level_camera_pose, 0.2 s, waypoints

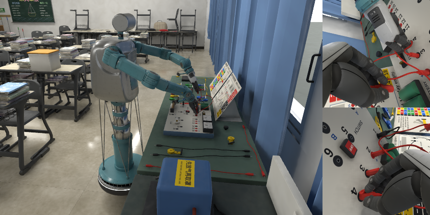R 253 696 1562, 34 94 -10, 37 -4 93, 5, tips 15 35 124, 24 54 125, 7 56 125. L 272 570 1700, 45 89 6, -14 0 99, 5, tips 15 -36 124, 24 -55 126, 6 -57 125. Base. Camera 759, 0 39 92, 100 0 0
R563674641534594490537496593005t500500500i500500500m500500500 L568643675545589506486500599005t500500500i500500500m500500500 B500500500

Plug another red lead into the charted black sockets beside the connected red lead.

R563674640533594490537497593019t500496500i502511501m500508500 L568643675545589506486500599000t501493498i499504499m500503499
